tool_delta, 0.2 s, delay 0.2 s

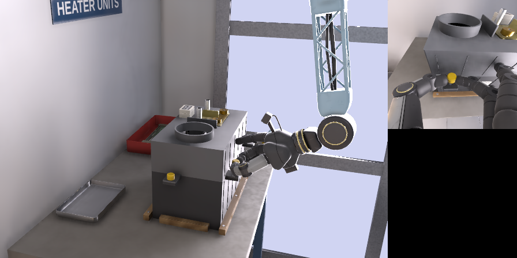R 119 470 986, -81 49 32, 36 -2 93, 14, tips 0 -21 158, 30 101 173, 0 16 160, -30 101 173. Base. Camera 651, 1 35 94, 100 -2 0

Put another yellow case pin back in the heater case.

R483499510500500500486t500505498i500495502m500492496r500495502 B500500500
